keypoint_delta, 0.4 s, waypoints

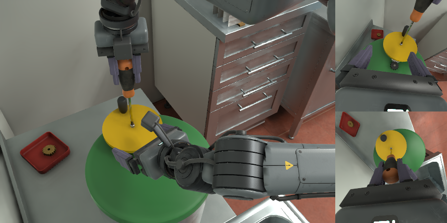R -87 469 530, 0 100 1, 99 0 14, 33. L -61 567 431, -55 52 66, 77 -1 64, 94. Base. Camera 920, 0 74 67, 100 0 0

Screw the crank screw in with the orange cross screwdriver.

R499498500532501504470501495 L500500500 B500500500
